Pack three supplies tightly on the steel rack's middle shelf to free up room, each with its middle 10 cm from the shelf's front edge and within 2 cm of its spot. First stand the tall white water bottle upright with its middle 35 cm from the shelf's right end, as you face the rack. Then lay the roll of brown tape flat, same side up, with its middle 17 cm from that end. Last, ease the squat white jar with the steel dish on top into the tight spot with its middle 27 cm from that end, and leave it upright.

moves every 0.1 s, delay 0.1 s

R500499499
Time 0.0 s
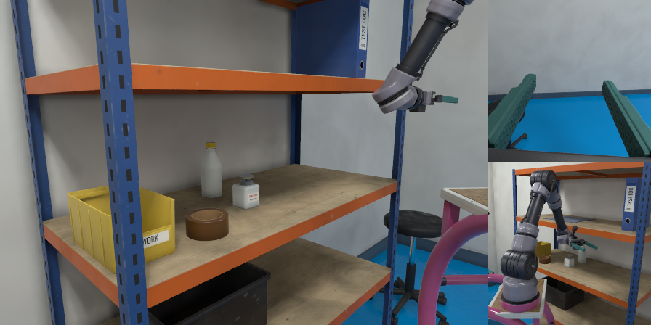C511 R660501530585507552553499415080e650415466

R499501499499499501500
R496503498498498504500
R493506498497496507500
R490510497495494510500
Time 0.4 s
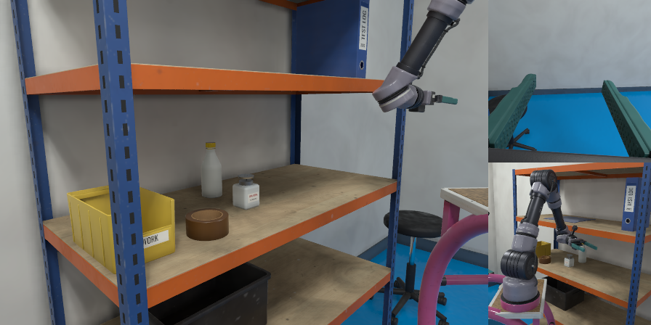C511 R658503530583513555555499417080e652414465

R488513497493492512500
R487514497491491513500
R486515496490491513500
R485514496490491514500
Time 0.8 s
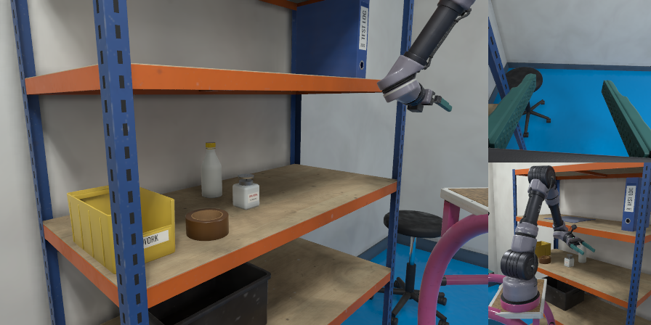C511 R653509529571534561565500424080e660410463

R484514496490491513500
R484514495490491513500
R484515495490491512500
R483514495489491512500
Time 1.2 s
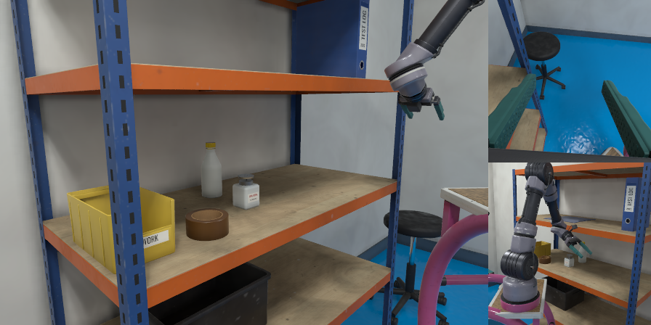C511 R645516527552558563575503434080e669406461

R483515495488490511500
R483514494488490511500
R483514494488490511500
R482514494488490510500
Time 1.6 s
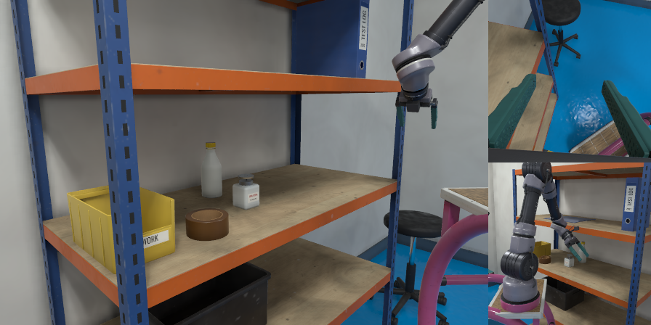C511 R638522525535573558583505444080e675404459

R482514493487489510500
R481514493487489509500
R481514493487489509500
R480514493487488508500
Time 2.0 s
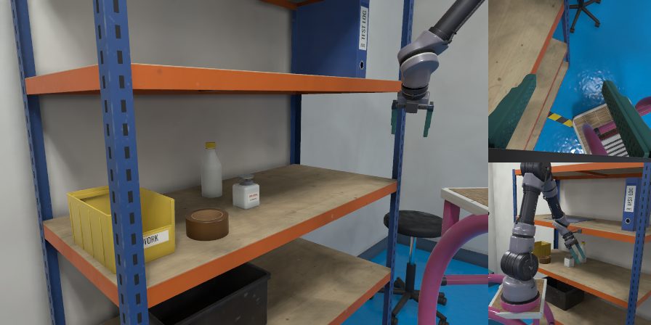C511 R629529522514588545591507459080e679404459

R480514493487488507500
R479515492487488507500
R478515492487487506500
R477515492487486505500
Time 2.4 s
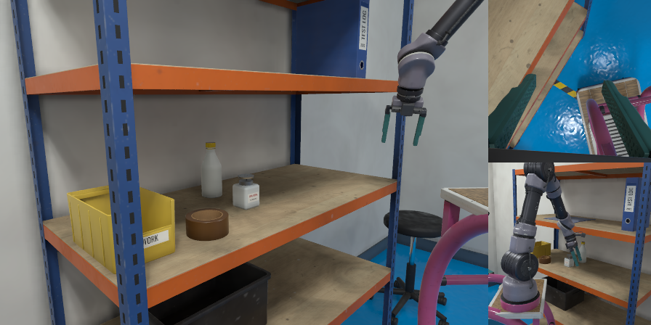C511 R621535519500595531596509473080e678404464

R475516492488486505500
R474517492489485504500
R471518493491483503500
R468519494493483502500
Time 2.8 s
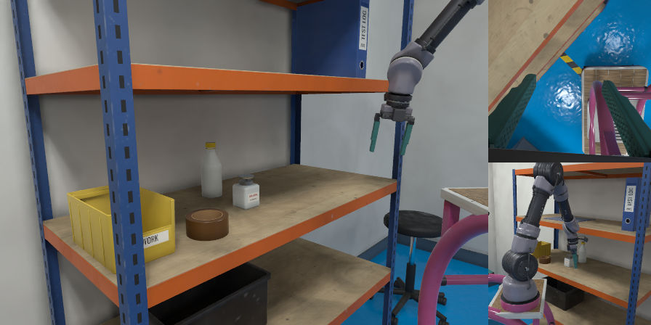C511 R610543516490599514599511493080e674409476

R466518496497483502500
R464517498502483502500
R464515500507484502500
R465513502510486502500
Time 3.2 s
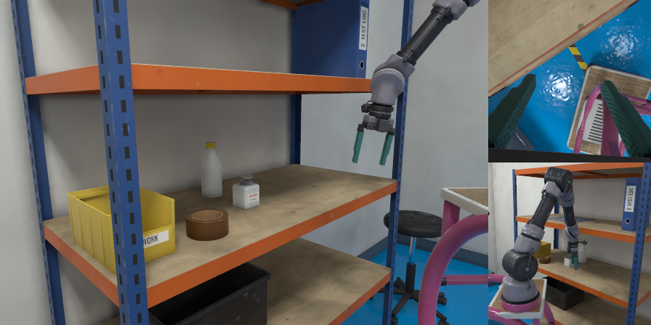C511 R593551516484598514597512521080e664415485

R466511504511487503500
R466510505512488504500
R467508506513490504500
R466506507514490505500
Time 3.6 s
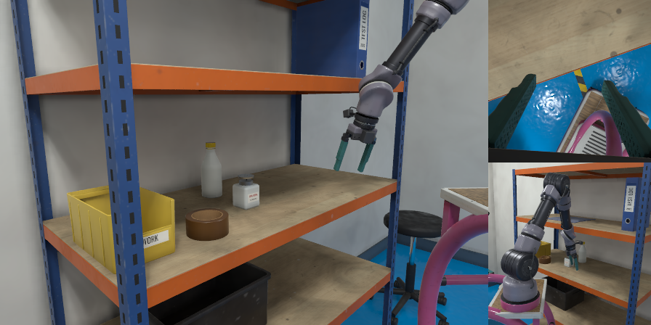C511 R580555518477594526592512537080e651420480

R468504508513491505500e462509463
R471502507511492505500e464511460
R474502507510493505500e462514453
R476502507510493505500
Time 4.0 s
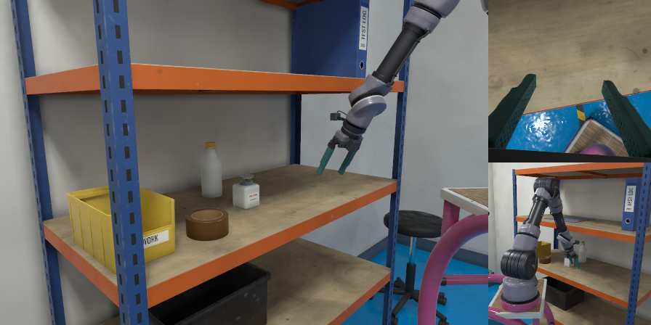C511 R566558522466586538585511552080e635424464

R476501506509493505500
R475499507509493505500
R470499510511493506500e462539448
R464499511513491507500e462547453
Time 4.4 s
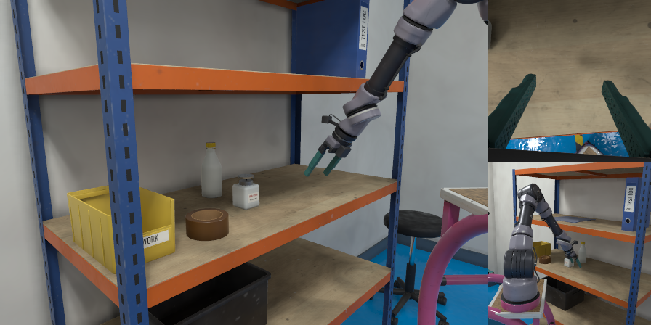C511 R556559524457579544579510561080e618438440

R462499513513490508500e465552459
R461499512512490509500e468553468
R461499513512490510500e473552478
R461498513512490510500e476550487
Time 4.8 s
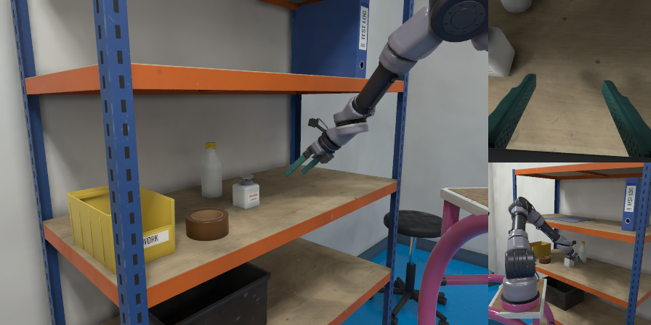C511 R536558530438562549566506575080e605459427

R460498514511489510500e479548496
R459498514510489510500
R459497515509489511500
R458497514509488511500
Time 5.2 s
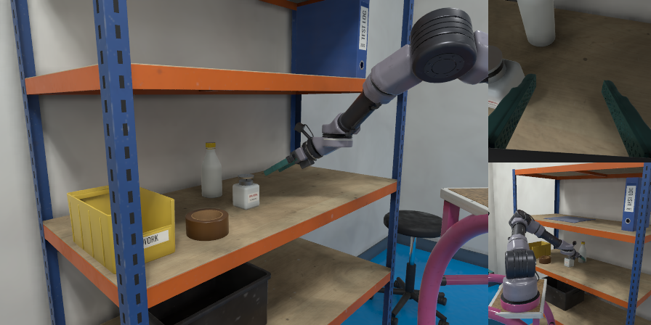C511 R517557535423545545551504586080e598477428

R457496516508488511500
R456496515507487511500
R458495515506488510500
R463495514505489509500
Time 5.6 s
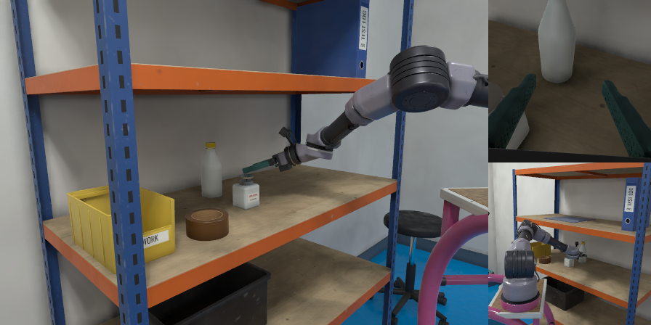C511 R500556540411531534536501593080e593492440

R472496511503491507500
R482497509502494505500
R492497505
R499498502
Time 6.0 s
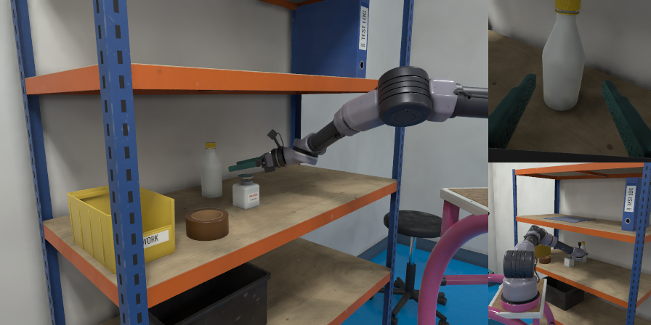C511 R491555544406523527527500596080e593498450

R501498500500500501500
hold
hold
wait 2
R502498499
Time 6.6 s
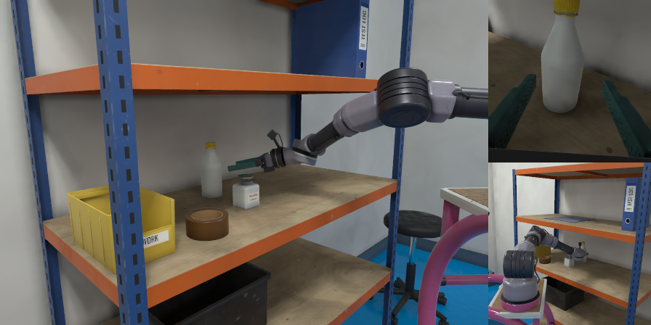C511 R491555544406523527527500596080e593498450

R502497499
R502497499
hold
hold
R494500499500497500500
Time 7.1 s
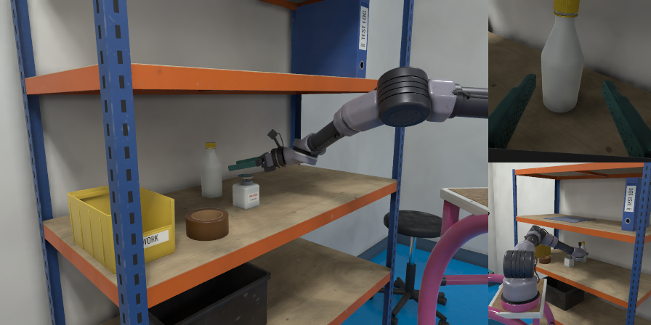C511 R491555544406523526527500596080e593498450

R486502499500495500500
R476505502500494500500
R467507502500495500500
R465507505500497500500
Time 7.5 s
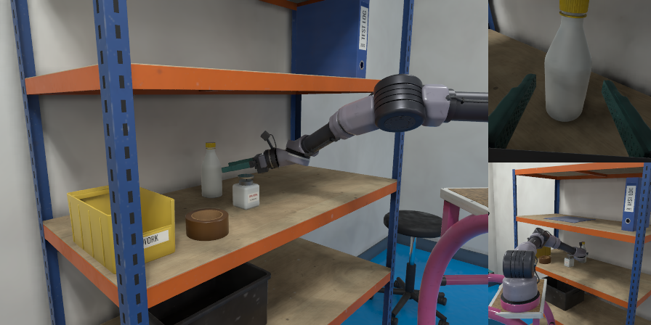C511 R481557545405523519520500598080e593504459

R467506504
R474504505
R480503503
R484501503
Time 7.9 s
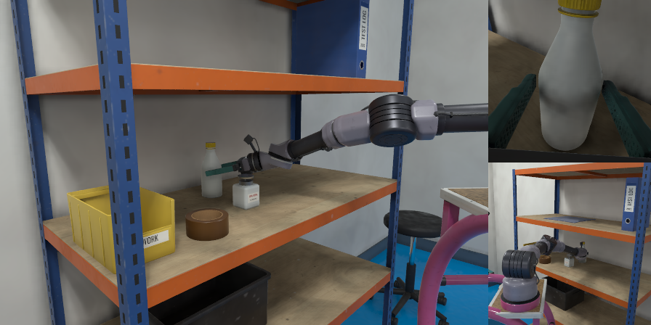C511 R468560547404523518519500598080e596514470

R488501502
R494500501
hold
hold
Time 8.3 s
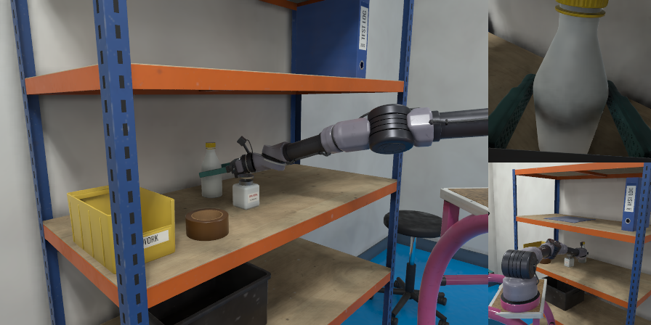C511 R465561547404523518519500598080e597518476

R501498499500500501494
hold
hold
hold
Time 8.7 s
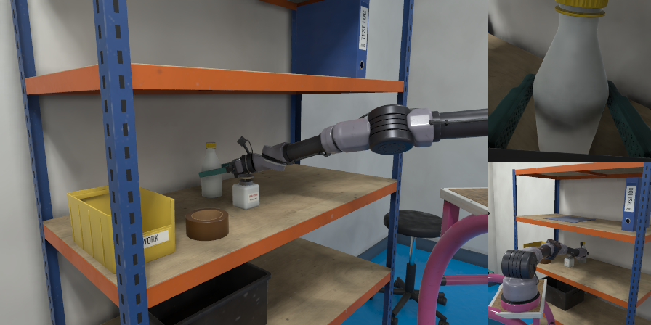C511 R465561547404522518519500598074e597519476

R501498499500500500494
hold
R501498499500500500494
hold
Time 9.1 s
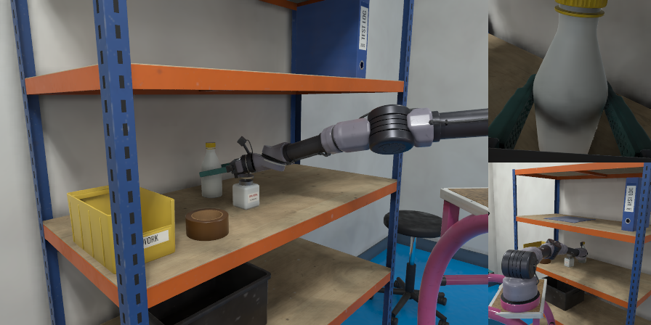C511 R465561547404522518519500598069e597519476

R501497499500500500494
R501492499
R501486499
R501483499
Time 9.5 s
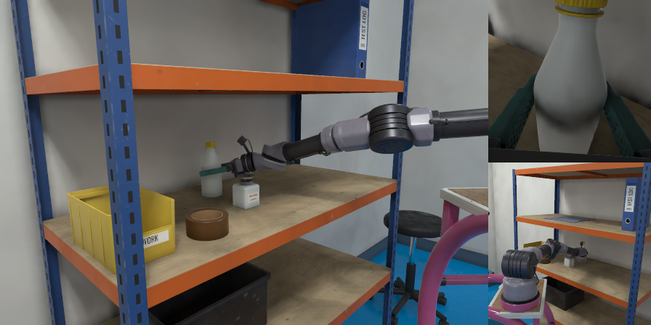C511 R465558547404522518519500598068e597517475

R501484499
R502490499
hold
hold
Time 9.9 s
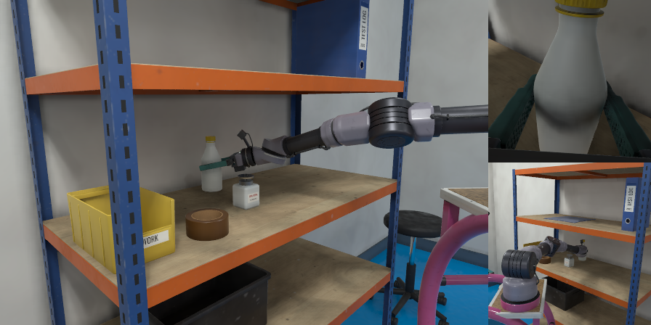C511 R465555547404522518519500598068e597514474

hold
hold
R508496500
R517495501500501500500
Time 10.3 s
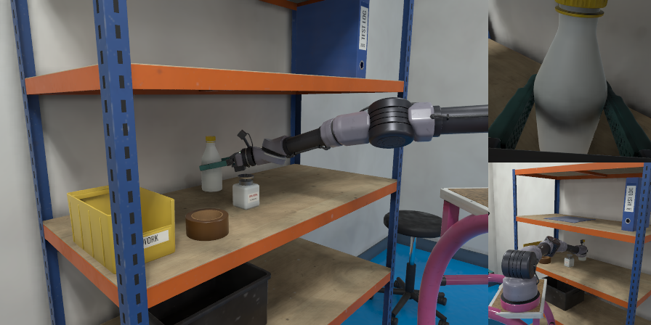C511 R466555548404522518519500598068e596513473

R527494501500502500500
R535494501500503500500e493478470
R542492502500503500500
R546491503501503500500
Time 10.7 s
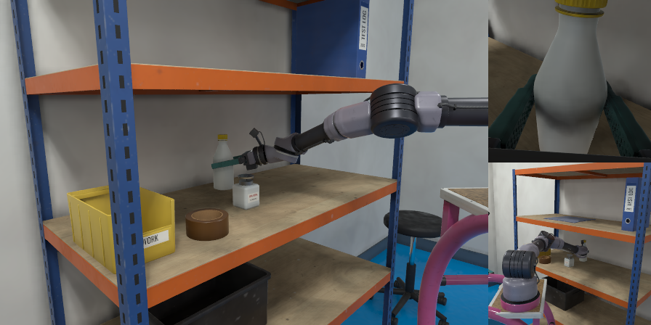C511 R480553549405522522522501597068e594503461

R549492504500504500500
R549492503500504500500
R549492503500504500500
R549492503500504500500
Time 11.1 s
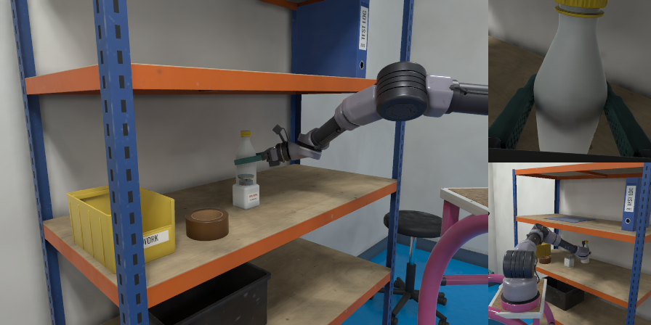C511 R504550550407522528529500596068e594492453

R549493504500504500500
R549492504500503500500e503482493
R550493504500503500500e503483495
R550494504500504500500
